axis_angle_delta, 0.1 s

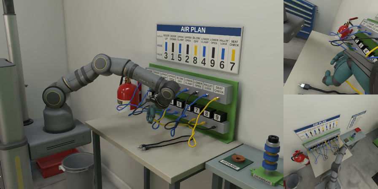R 375 -274 952, -31 13 -94, 47 88 -4, 13, tips 14 21 90, 14 57 92, 5 37 62. Base. Camera -356 -1190 1426, 58 77 -28, 80 -60 0

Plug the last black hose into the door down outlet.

position: -2.2 -2.4 -3.1; rotation: 0.12 -0.14 0.98 13.7; gripper: 1.3; thumb: 0.0 0.0 0.0; index: 0.0 0.0 -0.1; middle: 0.0 0.0 0.0
base: 0.0 0.0 0.0
